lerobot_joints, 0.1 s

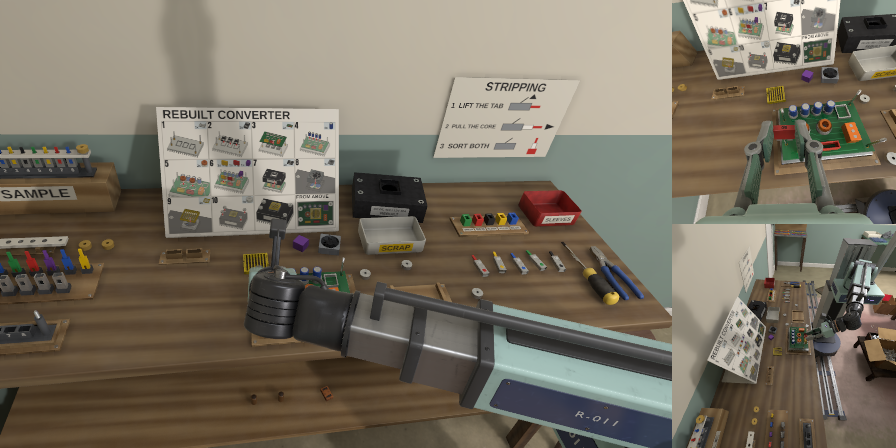R joints 23 88 56 53 -52 -71 -98, 570 -406 156, -1 -80 -60, -100 6 -6, 28. Torso joints 660. Base. Camera 595 153 753, -18 -74 -64, -98 16 9
{"j1.pos": 23.1, "j2.pos": 88.2, "j3.pos": 55.5, "j4.pos": 53.3, "j5.pos": -51.6, "j6.pos": -71.3, "j7.pos": -98.1, "grip.pos": 29, "t1.pos": 660.2, "forward.pos": 0.0, "left.pos": 0.0, "turn_left.pos": 0.0}

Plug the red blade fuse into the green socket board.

{"j1.pos": 22.2, "j2.pos": 82.0, "j3.pos": 19.7, "j4.pos": 17.5, "j5.pos": -67.7, "j6.pos": -66.6, "j7.pos": -90.4, "grip.pos": 1, "t1.pos": 660.1, "forward.pos": 0.2, "left.pos": 0.0, "turn_left.pos": 0.0}
